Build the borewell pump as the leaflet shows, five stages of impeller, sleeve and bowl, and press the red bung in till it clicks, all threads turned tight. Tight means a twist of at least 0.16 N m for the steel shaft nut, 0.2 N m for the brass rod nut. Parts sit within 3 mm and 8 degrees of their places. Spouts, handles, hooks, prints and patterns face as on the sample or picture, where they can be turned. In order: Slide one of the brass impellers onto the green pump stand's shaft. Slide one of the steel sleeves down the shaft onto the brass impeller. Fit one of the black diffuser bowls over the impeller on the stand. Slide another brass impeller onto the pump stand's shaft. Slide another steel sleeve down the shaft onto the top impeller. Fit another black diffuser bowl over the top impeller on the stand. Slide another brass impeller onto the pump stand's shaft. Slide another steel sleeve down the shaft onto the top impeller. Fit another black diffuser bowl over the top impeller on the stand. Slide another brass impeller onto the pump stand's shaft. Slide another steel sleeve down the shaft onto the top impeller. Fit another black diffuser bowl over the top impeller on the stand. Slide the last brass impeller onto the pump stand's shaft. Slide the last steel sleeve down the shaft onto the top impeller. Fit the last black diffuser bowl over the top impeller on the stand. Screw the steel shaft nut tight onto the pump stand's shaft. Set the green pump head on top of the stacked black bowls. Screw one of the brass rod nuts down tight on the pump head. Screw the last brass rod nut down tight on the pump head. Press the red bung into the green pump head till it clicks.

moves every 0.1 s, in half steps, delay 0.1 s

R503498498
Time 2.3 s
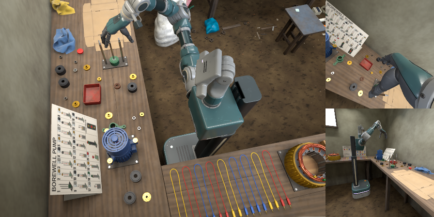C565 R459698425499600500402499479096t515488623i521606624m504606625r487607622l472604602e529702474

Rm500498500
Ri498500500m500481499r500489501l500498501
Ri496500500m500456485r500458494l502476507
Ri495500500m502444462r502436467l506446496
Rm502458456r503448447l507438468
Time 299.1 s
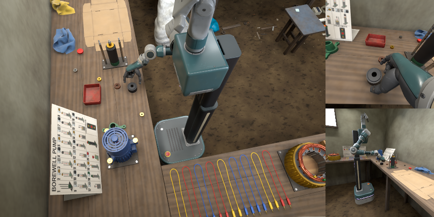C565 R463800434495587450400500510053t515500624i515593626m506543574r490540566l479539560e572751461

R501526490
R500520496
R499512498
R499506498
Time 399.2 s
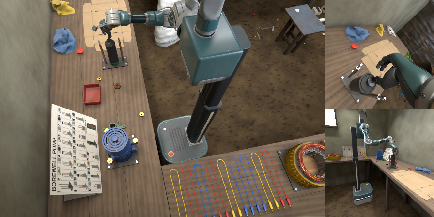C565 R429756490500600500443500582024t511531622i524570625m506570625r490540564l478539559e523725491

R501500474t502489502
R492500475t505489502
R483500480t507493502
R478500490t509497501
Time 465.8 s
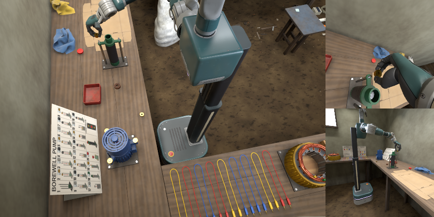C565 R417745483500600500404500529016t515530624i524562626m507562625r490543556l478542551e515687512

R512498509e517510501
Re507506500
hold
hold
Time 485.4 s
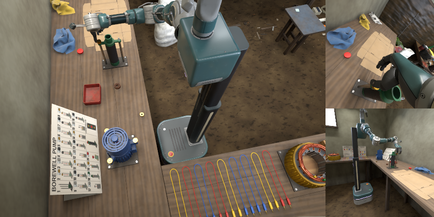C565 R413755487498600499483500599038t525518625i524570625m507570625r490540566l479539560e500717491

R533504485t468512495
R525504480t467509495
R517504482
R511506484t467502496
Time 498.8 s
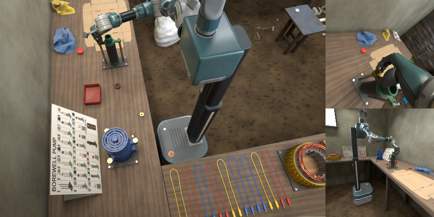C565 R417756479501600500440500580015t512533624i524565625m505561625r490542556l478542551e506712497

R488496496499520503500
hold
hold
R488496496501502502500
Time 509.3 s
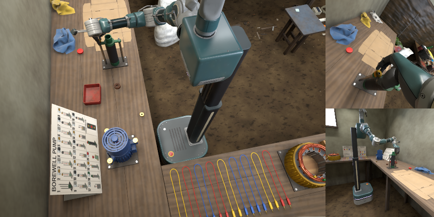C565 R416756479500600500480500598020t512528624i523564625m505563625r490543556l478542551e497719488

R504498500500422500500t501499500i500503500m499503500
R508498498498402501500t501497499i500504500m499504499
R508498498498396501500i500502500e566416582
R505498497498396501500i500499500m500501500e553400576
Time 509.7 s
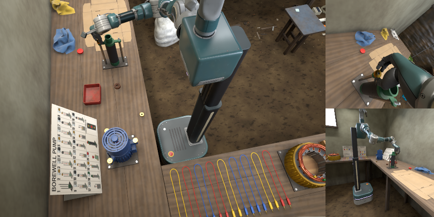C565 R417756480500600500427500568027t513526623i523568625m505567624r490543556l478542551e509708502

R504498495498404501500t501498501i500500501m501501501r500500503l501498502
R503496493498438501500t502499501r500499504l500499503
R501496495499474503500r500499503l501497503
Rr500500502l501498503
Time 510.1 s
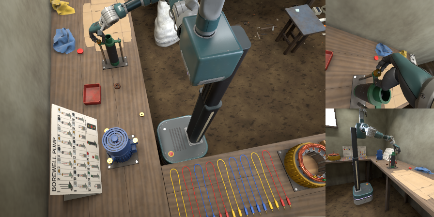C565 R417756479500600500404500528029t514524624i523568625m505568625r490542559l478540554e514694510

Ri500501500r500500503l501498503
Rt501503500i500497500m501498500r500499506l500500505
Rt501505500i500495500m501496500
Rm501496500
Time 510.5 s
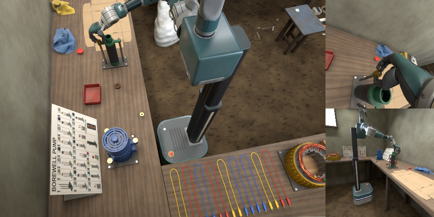C565 R417756479499600500404499528025t515526624i523566626m506567625r490541565l479539559e514694510

Rt500504500i500499500m500501500
Rt500504501m500501500
hold
Rt500504500
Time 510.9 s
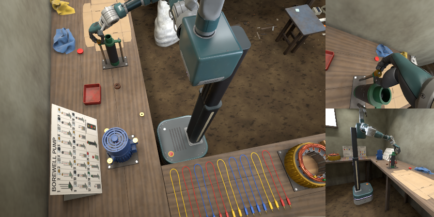C565 R417756479499600500404499528021t515531625i524566626m506567626r490541566l479539559e514694510

Rt500506498i500495499m500496499
Rt501515495i499490497m499491497r500500498l500500498
Rt502523490i498485495m499487495r500500497l501500497
Rt503525490
Rt503525490i498486496m500488495r500500497l501501497
Rt502520493i498489497m500491497r500500497
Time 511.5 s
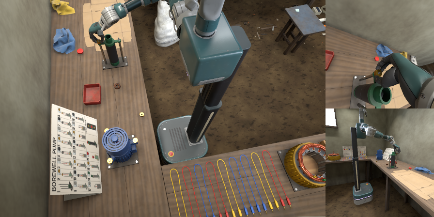C565 R417756479500600500404500528016t515533624i524563625m506565625r490541563l479539557e514694510

Rl500500498
R502498499500502500500r500500497l500500498
R502498499500516500500l500500498
R502498499500530500500
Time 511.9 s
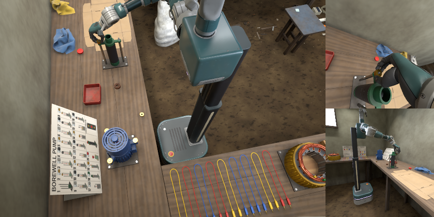C565 R417756479499600500404500530016t515532624i524563626m506564625r490541560l479540554e514695509

R502498499502538499500t502521492i498488496m500491496r500501498l500501498
R500498500502536499500
R500498500500524500500t505524491i497487496m500489496r500501498
Rt508527489i497487495m500488495l500501499
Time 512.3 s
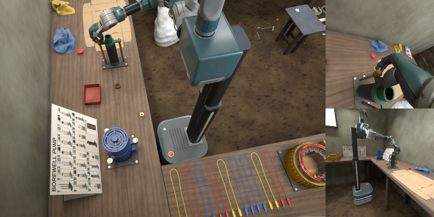C565 R416756479500600500414500552016t511532624i525562625m506564625r490541557l478541552e512703505

Rt509529488i497487495m500487495r499501499
hold
R504496502502502499500t510529488r499501499
R504498502502514499500
R501498502500524500500
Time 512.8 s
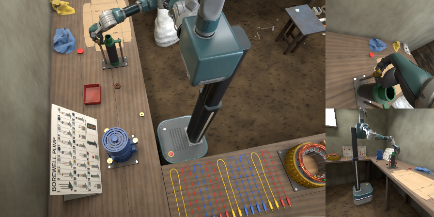C565 R416756479500600500416500554015t512533624i525562625m506564625r490542556l478542551e511704505

R501498502500530500500
R501498502502530499500
R501498502502522499500t511529488i497486495
hold
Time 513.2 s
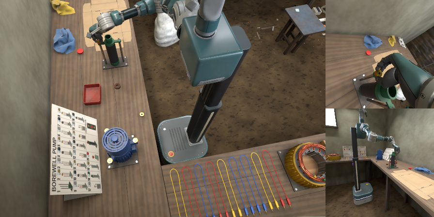C565 R416756479500600500428500570015t511532624i525561625m506564625r490543556l478542551e509709501

hold
R502498503500512500500t513529487i496487495m499487494
R502498503500526500500
R502496503500532500500
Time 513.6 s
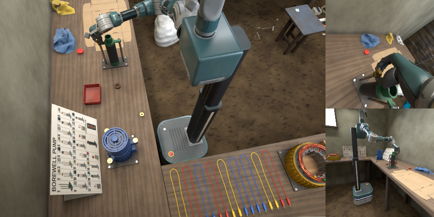C565 R416756479500600499433500574015t511532624i525561625m506564625r490543556l478542551e507711499

R501496502502532499500t514530488i496486495
R502496503503522501500
Rt515530487
hold
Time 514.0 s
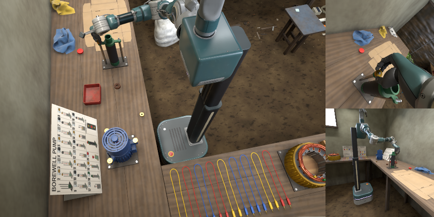C565 R416756479500600500447500585016t511531624i524562625m505563624r490543556l478542551e505714496

R500498500t514531486m500491496
R499498498500502500500
R497498499500508500500
R497498499500514500500
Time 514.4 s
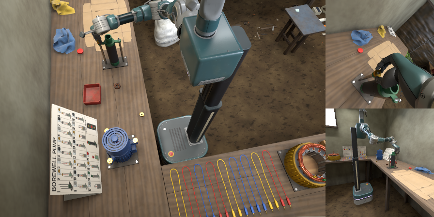C565 R417756479500600500448500585016t513531624i524562625m506562624r490543556l478542551e504715495

R495498499500518500500
R495498499500518500500e483504487
R495498499500520500500t516532487i497484494
R493498497501518502500
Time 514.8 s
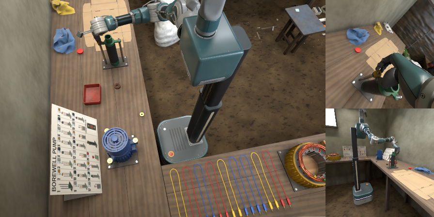C565 R416756479501600500458500591016t511531624i524562625m506563624r490543556l478542551e501716492

R493498497499512503500
R496498500
Rt497520491i498486495m500486495
R508496493500500500500t491510495i499489496m500490496
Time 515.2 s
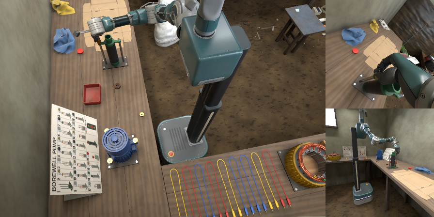C565 R414756480500600500465500594000t528551618i522557624m505559623r490543556l478542551e500717491

hold
Rt492511495i499488496m500490496
Rt494510495
R511500496t493502499i500493497m500494497r500499502l500499501
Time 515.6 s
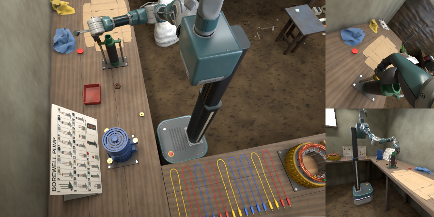C565 R415756480500600501465499594000t526551618i522557625m506559624r490543556l478542551e500717491

R516500495t490486504i501503500m500503500r500498507l501499503
R516500495t488475506i502511501m500509501r500498506l501498507
R514502496t487472506i501511501m500510501l501499505
Rt485470506m500508501r500500502l500499502
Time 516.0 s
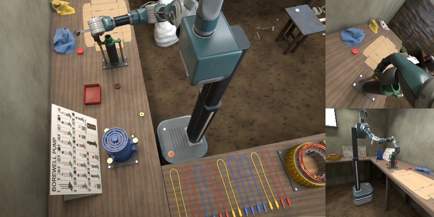C565 R415755479498600500465499594004t527545619i523564625m506565625r490540562l479540556e500716491

Rt483470505m500503501r500500502l500500502
Rt481468504
Rt478466504m500499500r500500502
Rt476465503r500500502l500500501
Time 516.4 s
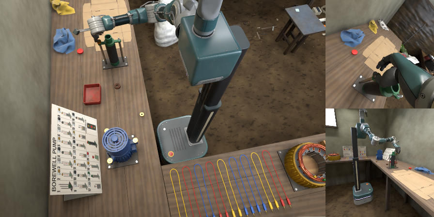C565 R414754481498600500466499594016t526538620i524569626m507570626r490540564l478540558e501716492

R519510489500490496500t473464502
R519512489500462496500t473469499
R504502500500432500500t501505500l501500501
R501502502499416498500t513518502
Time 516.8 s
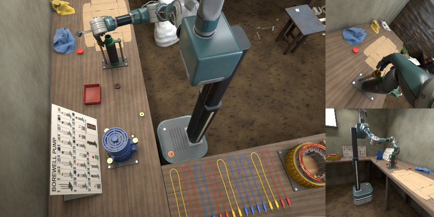C565 R417756479500600500451500587051t499503623i524569626m506569625r490540566l478540559e506713497

R502500499499414498500t515520502e546422565
R502498496498414501500
R503496493498418501500
R503496493498446501500
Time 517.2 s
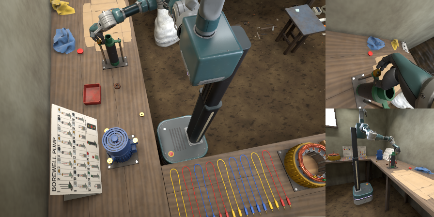C565 R417756480500600500410500544031t514523625i524569626m506569625r490540566l479540560e514697508

hold
R502498496498496501500
hold
hold
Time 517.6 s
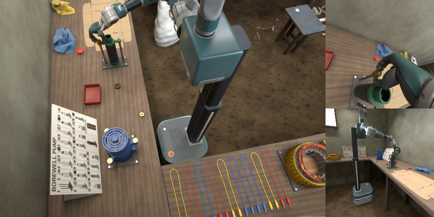C565 R417756479500600500404500528030t515524625i524569626m506569625r490540566l479540560e514694510

Rt500504500i500496500m500497500
Rt500506500i500494500m500495500
Rt500506500i500494500m500495500
Rt500506500i500499500m500499500
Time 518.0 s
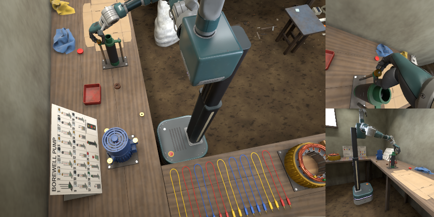C565 R417756479500600500404500528023t515528625i524566626m507566626r490540566l479540560e514694510

Rt500506499
Rt501507498i499495498m500496498
Rt502517494i499488496m499489496r500500498l500500498
Rt503526489i498482494m499484493r500500497
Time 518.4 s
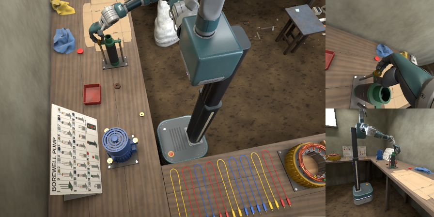C565 R417756479500600500404500528019t515532625i524565626m507566626r490540566l479540560e514694510

Rt503528488m499484493l501500497
Rr500500497
Rr500500497l501501498
Rl500500498
R502498499500502500500r500500497l500500498
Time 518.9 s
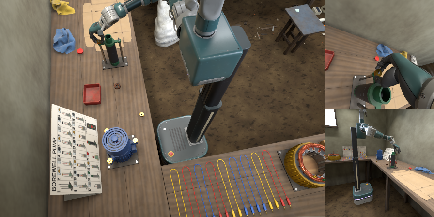C565 R417756479500600500404500528016t516533624i525563625m506564625r490540561l479540556e514694510

R502498499500516500500
R502496499500530500500r500501497l500501498
R502496499500538500500
R502496499503536501500
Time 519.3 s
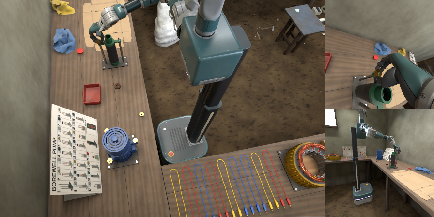C565 R417756479500600499409500541016t514532624i525562625m506565625r490541559l478540553e513699507

R502496499503524501500r500501498l500501498
hold
hold
R502496499500512500500t508527489r500501499
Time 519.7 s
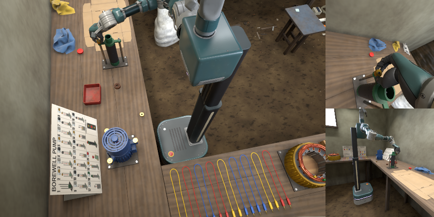C565 R417756479500600500416500554015t512533624i525561625m506564625r490542556l478542551e512703505

R500496500500524500500
R500496500500532500500
R500496500500530500500
R501496502500520500500t510528489r500501500
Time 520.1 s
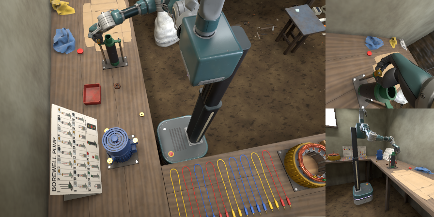C565 R416756479500600500426500567015t510533624i525560625m506564625r490542556l478542551e509708501

hold
Rt513528488
hold
R503496501500502500500
R501498502500514500500
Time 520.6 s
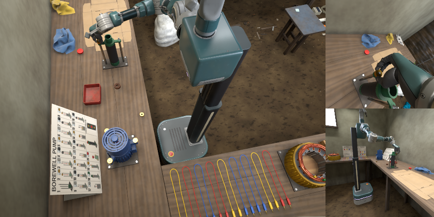C565 R416756479500600499430500571014t511533624i525560625m506564625r490543556l478542551e509709501

R501498502502526499500
R501496502503532501500t514528488i496488495
R501496502500530500500
R502496503500520500500
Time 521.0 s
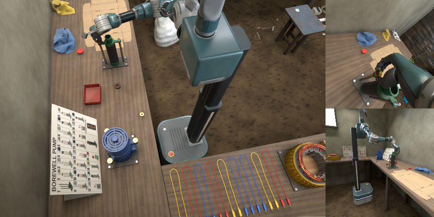C565 R416756479500600500442500582014t510532624i525559624m506564625r490543556l478542551e505713496

hold
Rt516529487
hold
Rt513523492i497491497m500488496
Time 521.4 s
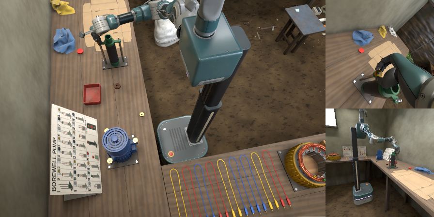C565 R416756479500600499446500584015t511532624i525559624m506564625r490543556l478542551e505714496

Rt504508498i499497499m500496499
Rt499500500i500501500m500501500
Rt500499500i500501500
Rt500499500i500502500m500502500
Rt501499500i500502500m500503500
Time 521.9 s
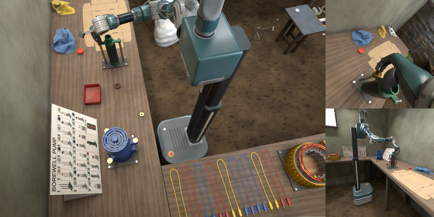C565 R416756479500600500447500585020t510529624i526562625m506565625r490543556l478542551e505714496

Rt501495499i500506500m500506500r500499501l500499501
Rt503492499i499509500m500507500r500500503l500500503
Rt504493500m500504500r500499504l500499503
Rt503497500r500497504l501497504
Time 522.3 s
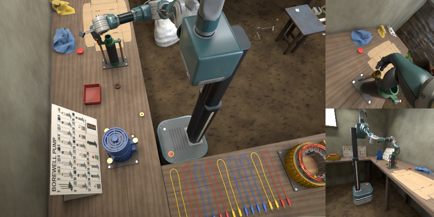C565 R416756479500600500447500585033t512523624i525569625m506572625r490543558l478541553e504714496

Rt502500501i499502501r500498506l501498505
Rl500500503
Rr500500504l500501503
Rl500500502
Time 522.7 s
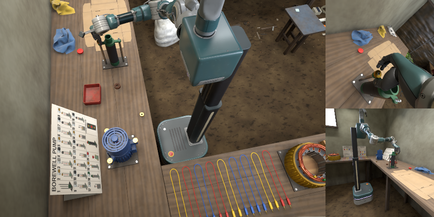C565 R416756479500600500447500585036t514521624i524572626m506572625r490540564l478539558e504714496

hold
R504494500
R504486500
R503472498e496486509
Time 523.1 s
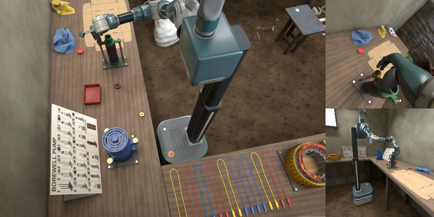C565 R416755479500600500447500585036t514522625i524572626m506572625r490540565l478539559e505714496

R501464495e493482509
R501458483500494500500e490484506
R501462467500486500500
R500472449500480500500
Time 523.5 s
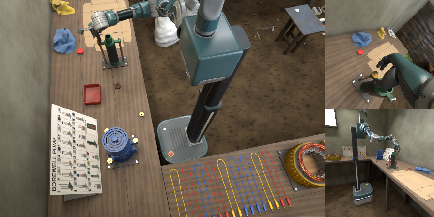C565 R416747476500600500443500582036t514522625i524572626m506572625r490540565l478539559e503711497

R503488435500474500500
R511508421500468500500
R518526414500464500500
R530540414500462500500
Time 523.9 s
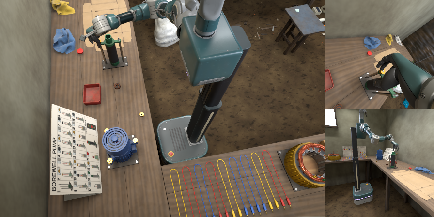C565 R417748461500600500427500568036t514522625i524572626m506572625r490540565l478539559e501713494

R538548416498462501500
R547552418498462501500
R551554422498462501500e525510503
R557554424500462500500e526508505
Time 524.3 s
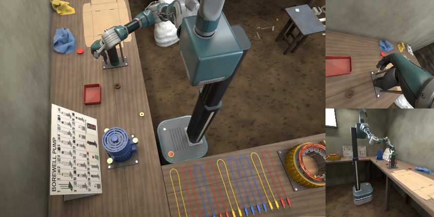C565 R426759445500600500411500546036t514522625i524572626m506572625r490540565l478539559e506717493

R562554428500462500500
R564550429498462501500
R568548431498462501500
R569546433500462500500
